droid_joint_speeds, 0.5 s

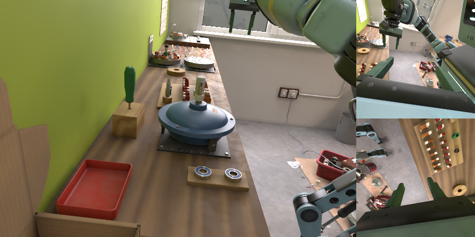R joints 156 54 -106 102 -66 99 -39, 476 -301 284, 0 0 -100, 100 -7 0, 60. L joints 124 37 -74 104 -26 50 -48, 415 -25 392, -33 -92 -23, -95 31 8, 110. Torso joints 377. Base. Camera 582 811 387, 8 -91 -42, -99 -13 9

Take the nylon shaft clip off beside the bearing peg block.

[0.01, 0.00, 0.01, -0.01, 0.01, 0.01, 0.00, 0.46, 0.35, -0.44, -0.23, -0.24, -0.55, 0.67, 0.34, 0.00, -0.005, 0.000, 0.000, 0.000]
